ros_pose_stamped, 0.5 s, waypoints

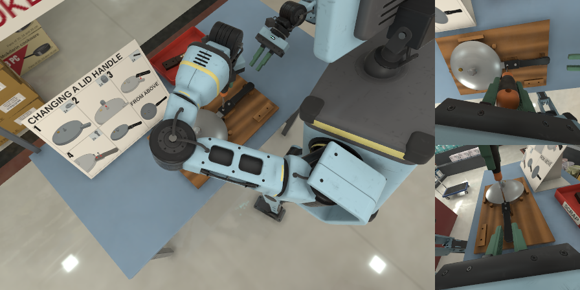R 380 -102 127, 13 83 -54, 99 -16 0, 20. L 405 72 195, 0 1 -100, -52 -85 -1, 33. Base. Camera 147 487 952, 20 -29 -94, -83 -56 0
right_pose: {position: {x: 0.3802, y: -0.1015, z: 0.1268}, orientation: {x: -0.666, y: -0.570, z: -0.366, w: 0.312}}
right_gripper: {position: 0.0196}
left_pose: {position: {x: 0.4051, y: 0.0723, z: 0.1951}, orientation: {x: -0.962, y: 0.272, z: 0.003, w: 0.004}}
left_gripper: {position: 0.0327}
base: {forward: 0.0000, left: 0.0000, turn_left: 0.000}

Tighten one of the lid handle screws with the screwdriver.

right_pose: {position: {x: 0.3802, y: -0.1014, z: 0.1268}, orientation: {x: -0.666, y: -0.570, z: -0.366, w: 0.312}}
left_pose: {position: {x: 0.4049, y: 0.0746, z: 0.1935}, orientation: {x: -0.965, y: -0.262, z: 0.004, w: 0.005}}
left_gripper: {position: 0.0005}
base: {forward: -0.0002, left: 0.0001, turn_left: 0.000}
